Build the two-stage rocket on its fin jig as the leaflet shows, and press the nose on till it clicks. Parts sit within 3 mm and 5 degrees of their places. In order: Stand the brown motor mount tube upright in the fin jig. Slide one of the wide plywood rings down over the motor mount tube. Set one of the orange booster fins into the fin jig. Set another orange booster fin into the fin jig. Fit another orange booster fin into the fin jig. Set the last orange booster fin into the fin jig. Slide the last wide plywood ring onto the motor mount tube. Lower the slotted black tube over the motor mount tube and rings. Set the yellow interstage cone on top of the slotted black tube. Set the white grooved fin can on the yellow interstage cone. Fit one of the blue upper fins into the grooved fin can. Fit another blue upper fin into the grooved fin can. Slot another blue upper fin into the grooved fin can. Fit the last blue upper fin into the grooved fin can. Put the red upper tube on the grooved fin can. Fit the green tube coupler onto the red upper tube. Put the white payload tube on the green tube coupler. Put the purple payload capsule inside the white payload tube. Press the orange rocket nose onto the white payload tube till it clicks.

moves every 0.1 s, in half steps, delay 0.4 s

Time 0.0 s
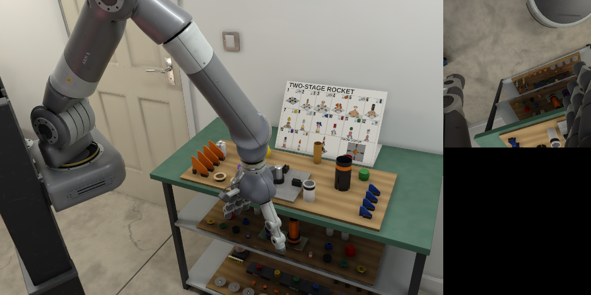C530 R508675448500600500445500584152t500408676i530590678m500590678r470590678e450525452

hold
Ri500503499r500503499
Ri500513494r500513494
Ri500520490r500520490
Ri500528483r500528483
Ri500522485r500522485
Ri500512491r500512491
Ri500506495r500506495
Ri500503497r500503497
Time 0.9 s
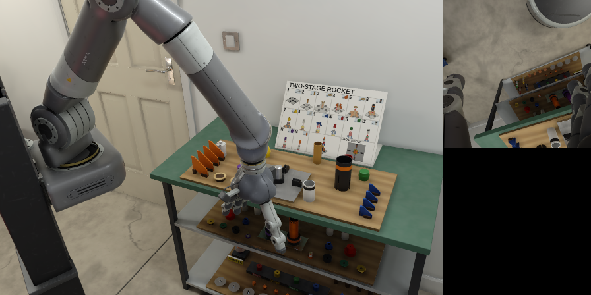C530 R508675448500600500445500584152t500408676i530611668m500590678r470611668e450525452

Rt500501500m500499500
R498496508t500509500m500491500
R491490521t500512500m500488500
R484476545t500511499m500489499
R475462571t500509499m500490499
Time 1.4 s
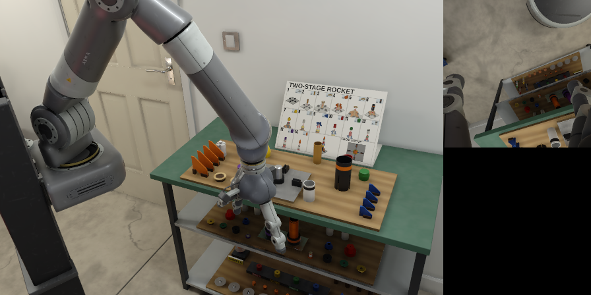C530 R508675448500600500445500584152t500407676i530623659m500590678r470623659e450526452

R467454589t500508500m500489500
R464450600500498500500t500507500m500488500
R465448602t500507500m500495500
R464448600t500507500m500495500
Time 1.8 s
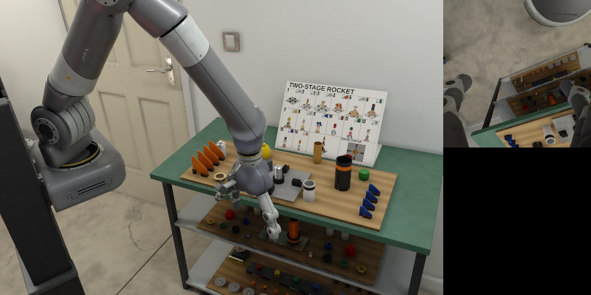C530 R505670458500600500445500584131t500421676i530621660m500575678r470621660e446521457

R464450600501498502500t500507500
R465450602t500501501i500503497m500491501r500503497
R465448602t500515501i500500499m500470498r500500499
R465448602t500503500i500504497m500501500r500504497
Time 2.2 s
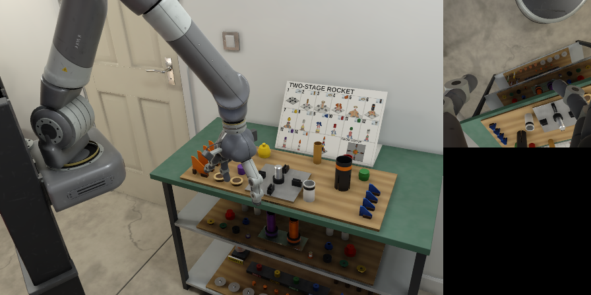C530 R498660477501600500444501583114t500428676i530621660m500566678r470621660e437515466

R465450602501498502500t500506499m500499500
R465450602t500497499i500503497m500516500r500503497
R464448600i500505496r500505496
R465448602
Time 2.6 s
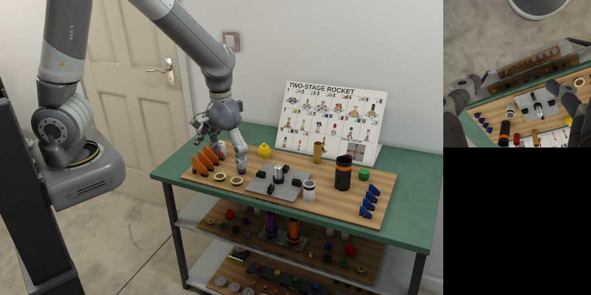C530 R489647502501600499444501583086t500438677i530619662m500547678r470619662e423509476

R465452599i500505496r500505496
R469454593501498502500i500504497r500504497
R476462573i500502498r500502498
R483476548
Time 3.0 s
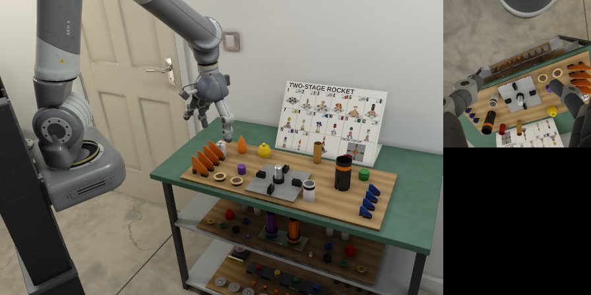C530 R481635525500600499443501582103t500435676i530622660m500562678r470622660e416507480

R490488524
R498496508
hold
hold
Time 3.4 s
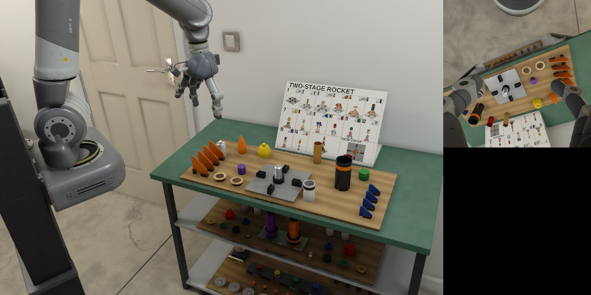C530 R476627541500600499443500582104t500435676i530624658m500563678r470624658e415507483

hold
B500500494
B500500480
R501500497 B500500462
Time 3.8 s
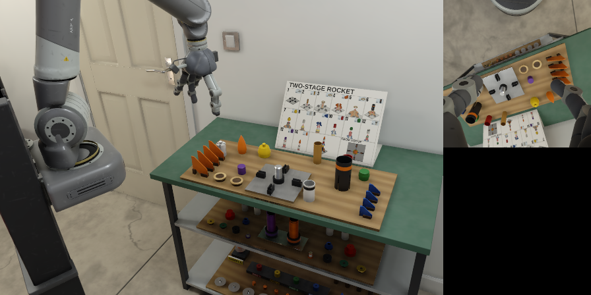C530 R475627542500600500443500582104t500435676i530623659m500563678r470623659e415507483

R503500496 B500500448
B500500441
B500500442
B500500451
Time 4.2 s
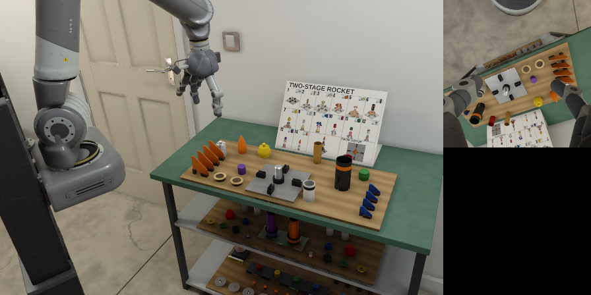C530 R479627537500600500447500585104t500435676i530623659m500563678r470623659e416507481

B500500466
B501500485
R499500503 B506500498
B518500503
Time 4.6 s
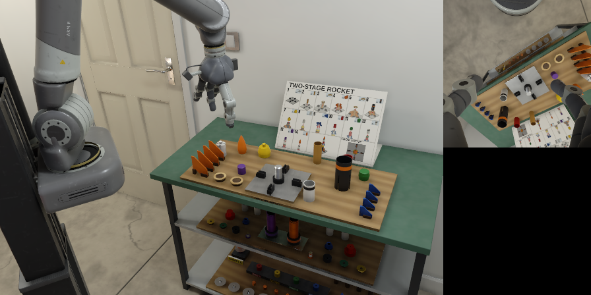C530 R490627518500600500463500593104t500435676i530623659m500563678r470623659e418507475

B532500503
B544500503
B552500504
B558500505
